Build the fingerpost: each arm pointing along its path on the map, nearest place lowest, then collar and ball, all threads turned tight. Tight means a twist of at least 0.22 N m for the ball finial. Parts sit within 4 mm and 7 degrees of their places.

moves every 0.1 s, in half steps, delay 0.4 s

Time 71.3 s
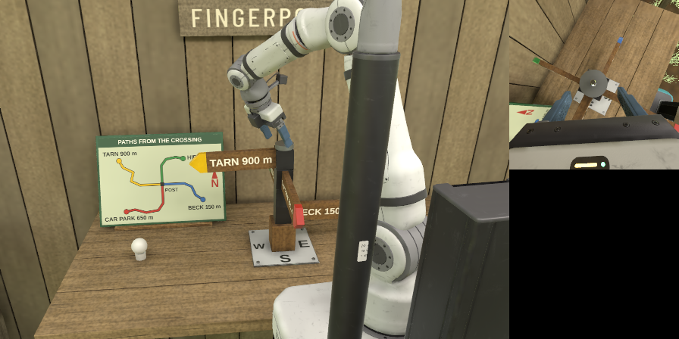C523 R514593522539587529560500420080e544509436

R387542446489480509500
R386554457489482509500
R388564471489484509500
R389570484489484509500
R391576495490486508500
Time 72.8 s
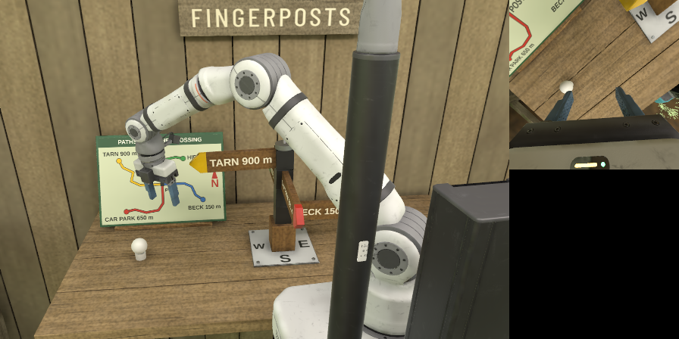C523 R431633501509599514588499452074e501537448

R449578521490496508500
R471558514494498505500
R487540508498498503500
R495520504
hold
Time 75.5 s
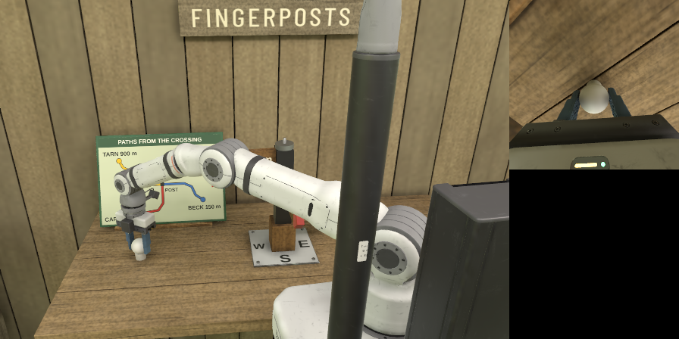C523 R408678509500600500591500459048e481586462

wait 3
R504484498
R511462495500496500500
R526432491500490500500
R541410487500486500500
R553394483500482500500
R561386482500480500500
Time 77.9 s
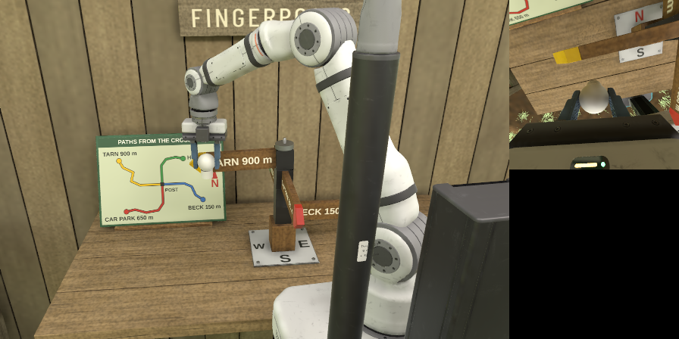C523 R467603501499600499600501498046e529516442

R604454560501490498500
R594466561501492498500
R579476555
R558488540500496500500
R538494526
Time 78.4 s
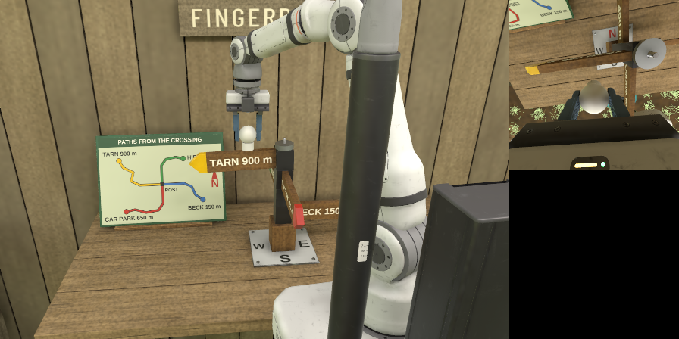C523 R492588510499600499600501505046e545509437

R519496511
hold
R500500500
hold
hold
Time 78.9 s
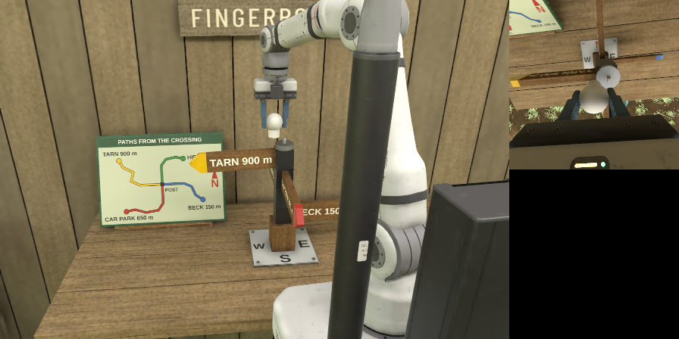C523 R511583522499600500599501510046e550509439

hold
R508500503
R518500505
R526500508
R528500509
R523502509
R520504506
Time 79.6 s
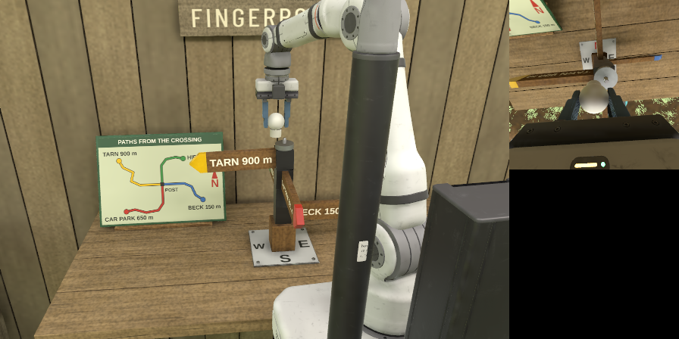C523 R512583523499600500599501510046e551509439

R510502502499500497500
R504500501
hold
hold
hold
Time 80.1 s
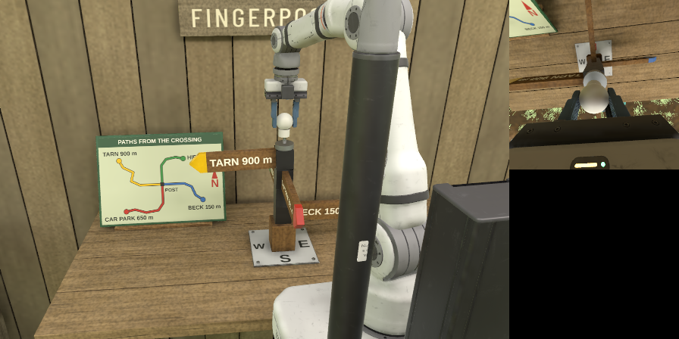C523 R518584525499600500599501510046e552509440

hold
R499500502
R499502502
R500504500
R501506498
R501506498
R500508500
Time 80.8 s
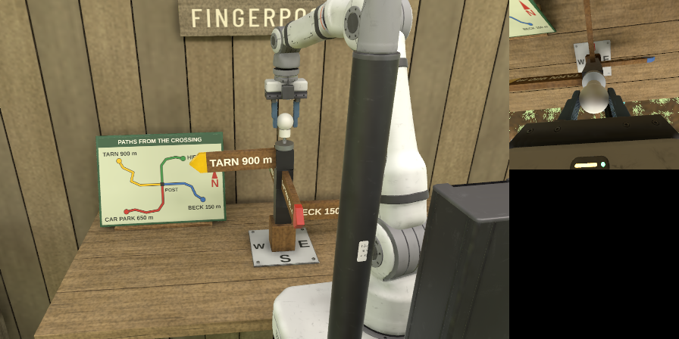C523 R518584525500600500599500510046e552509440

R500508500
R500508500
R500508500
R500506500
R500504500
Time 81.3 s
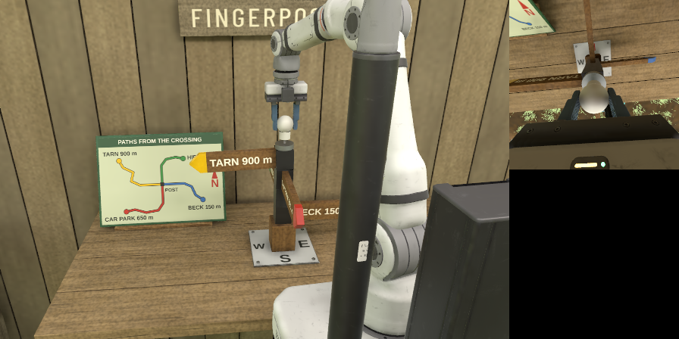C523 R518586525500600500599500510046e552510441

R500504500
R500504500
hold
R500500500
hold
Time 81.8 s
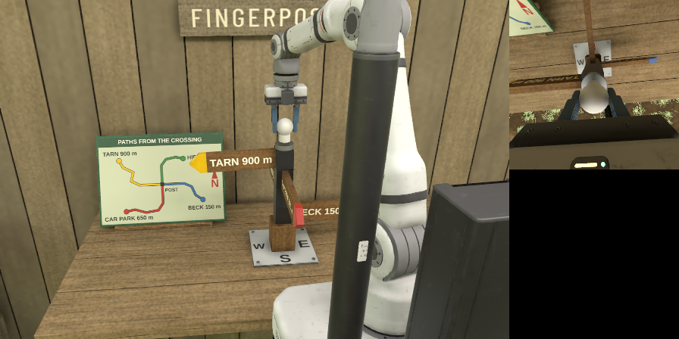C523 R518588525500600500599500510046e552510441

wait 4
R499500502502524501504
R499500502502550501500
R499500502502580501500
R499500502502604501500
R499500502502618501500
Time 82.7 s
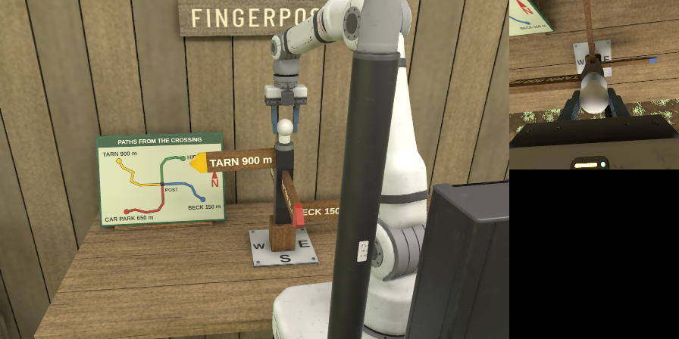C523 R518588525500600500600500509046e552510441

R500500500502620501500
R500500500502618501500
R500500500500618500500
R500500500500620500500
R500500500502620501500
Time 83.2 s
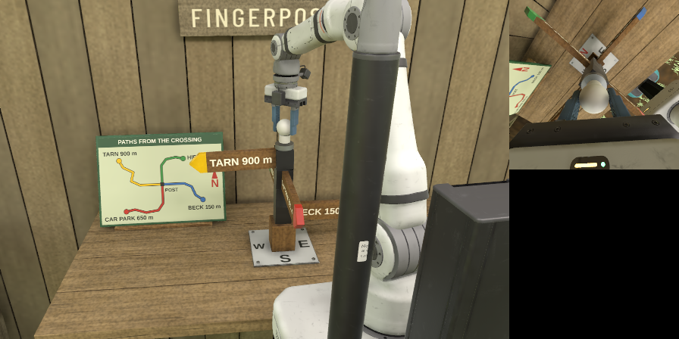C523 R518588525500600500574500432046e552510441

R500500500500620500500
R500500500500620500500
R500500500500620500500
R500500500500620500500
R501500498500618500500
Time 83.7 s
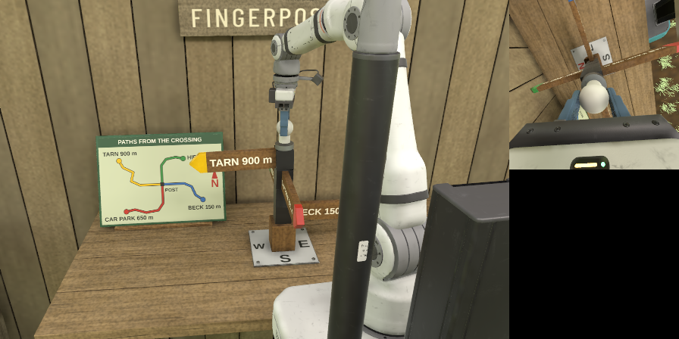C523 R517588525500600500477500403046e552510441

R501500498500618500500
R501500498500620500500
R501500498500620500500
R500500500500620500500
R498500499498620499500
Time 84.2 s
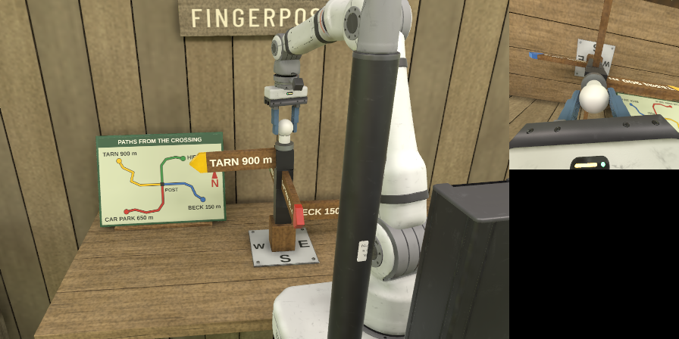C523 R518588525499600500404499473046e552510441

R498500499500620500500
R498500499500618500500
R498500499498618499500
R498500499499620502500
R498500499499620502500
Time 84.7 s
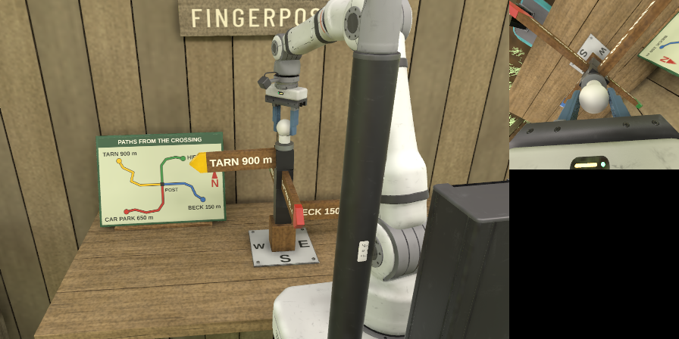C523 R518588525499600500430499572046e552510441

R498500499497620501500
R498500499498620499500
R498500499498612499510
R499500502499578502508
R499500502499534502500
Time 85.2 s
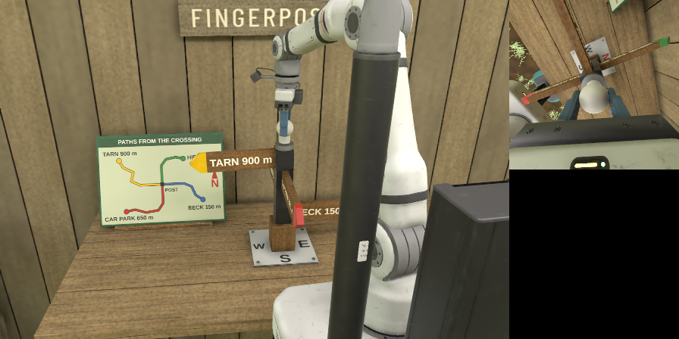C523 R518588525499600501528499596046e552509440

R502500501500490500500
R501500498500456500500
R499498497500422500500
R500498500500396500500
R500500500500382500500
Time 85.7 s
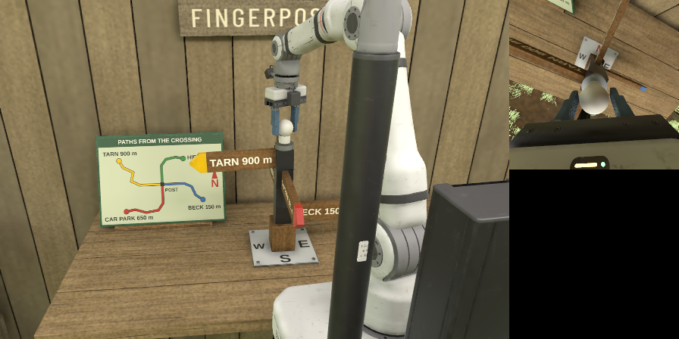C523 R518588525499600500582500558054e552510441

R500500500500378500500
R500500500500378500500
R500498500500380500500
R500500500500380500500
R500500500500378500500
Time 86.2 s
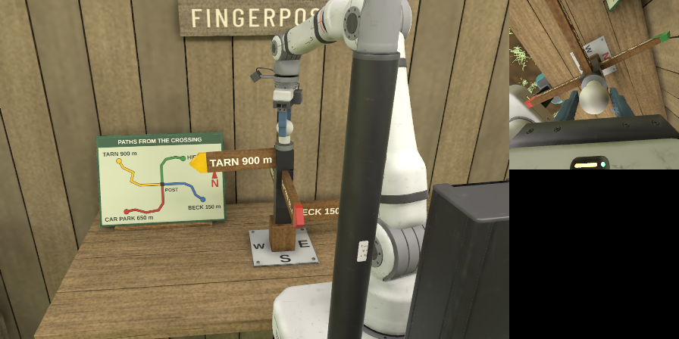C523 R518588525500600500514500599054e552510441

R501500498500378500500
R501500498500380500500
R500500500500380500500
R500500500500380500500
R500500500500378500500
